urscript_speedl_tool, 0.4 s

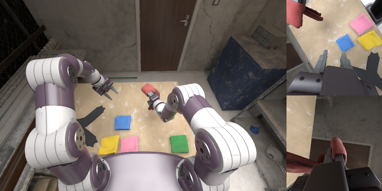R 34 627 519, -41 20 89, -30 -95 7, 10. L -184 584 462, 37 93 7, -64 31 -70, 40. Base. Head 0 52. Camera 1783, 0 79 62, 100 0 0

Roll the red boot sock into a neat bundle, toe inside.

speedl(in_tool([-0.003, 0.010, 0.009, 0.06, 0.00, -0.68]), a=5) # right
rq_move(255) # right
speedl(in_tool([0.000, 0.000, 0.000, 0.00, 0.00, 0.00]), a=5) # left
rq_move(146) # left
set_base([0.000, 0.000, 0.000])
set_head([0.00, 0.00])
